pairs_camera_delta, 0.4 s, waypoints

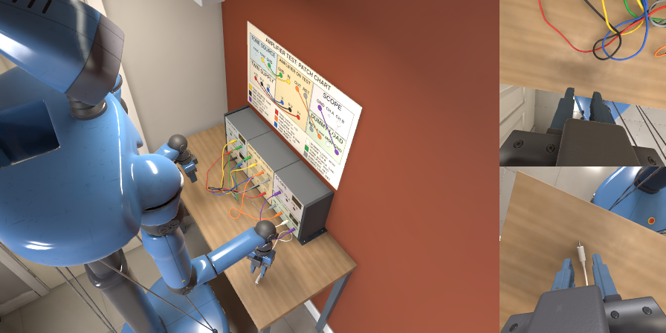R 32 403 1321, -10 80 59, -91 -32 28, 30. L -257 46 1528, 12 61 78, 52 64 -57, 27. Base. Camera 1318, 0 -67 -74

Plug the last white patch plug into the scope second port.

R: position x=+3 y=+35 z=+36 rotation rx=+0.5 ry=+2.2 rz=+1.8 | L: position x=+0 y=+0 z=+0 rotation rx=+0.0 ry=+0.0 rz=-0.2 | base forward=+0 left=+0 turn_left=+0.0
